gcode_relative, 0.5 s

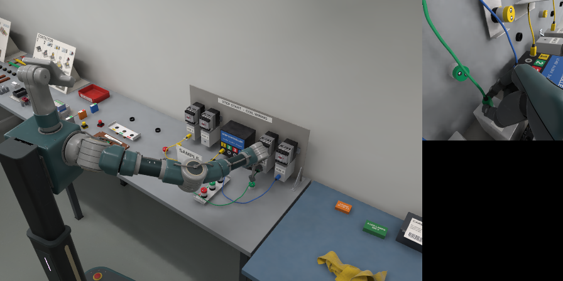R 603 -576 77, 59 -33 -74, 10 93 -34, 3, tips 17 33 124, 19 57 126, 7 45 62, -10 43 55, -22 42 50. Base. Camera -674 -986 1255, 71 36 -61, 44 -90 -2

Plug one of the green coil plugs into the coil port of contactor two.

G91 G1 X2.1 Y-2.6 Z0.6 A0.0 B0.0 C0.0 S0.0
M100 (thumb) 1.6 10.9 -5.7
M100 (index) 2.6 -10.3 -7.3
